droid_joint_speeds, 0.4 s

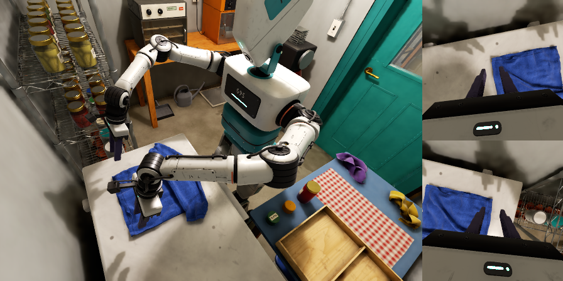R joints 108 21 -118 68 -75 64 -139, 642 -144 986, 28 5 -96, 5 -100 -3, 43. L joints 107 23 -116 67 104 -65 37, 647 161 987, 28 -5 -96, -7 -100 3, 39. Torso joints 382. Base. Camera 634 464 1646, -42 -53 -73, -83 54 9

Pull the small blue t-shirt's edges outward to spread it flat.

[-0.14, -0.14, -0.21, 0.00, -0.20, -0.31, 0.33, 0.73, -0.15, -0.10, -0.19, 0.02, -0.22, 0.31, 0.31, 0.73, 0.000, 0.000, 0.000, 0.000]
